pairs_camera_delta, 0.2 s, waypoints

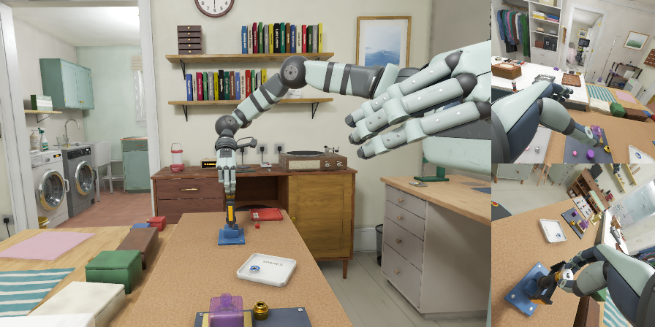R -42 73 851, 2 99 13, 0 13 -99, 18, tips 14 20 105, 19 51 105, 5 52 104, -9 36 47. L 132 -33 256, -41 37 83, 89 -4 46, 81, tips 13 10 103, 18 -89 104, 3 -89 105, -11 -90 102. Base. Camera 338, -2 -99 -14

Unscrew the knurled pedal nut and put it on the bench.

R: position x=-2 y=+1 z=+0 rotation rx=+0.1 ry=-18.4 rz=-2.4 grip=-15 thumb thumb_x=-2 thumb_y=+16 thumb_z=-4 index index_x=-1 index_y=-3 index_z=-1 middle middle_x=+0 middle_y=-4 middle_z=-1 ring ring_x=+0 ring_y=+0 ring_z=+0 | L: position x=+0 y=+0 z=-1 rotation rx=+0.1 ry=+0.0 rz=+0.1 | base forward=+0 left=+0 turn_left=+0.0
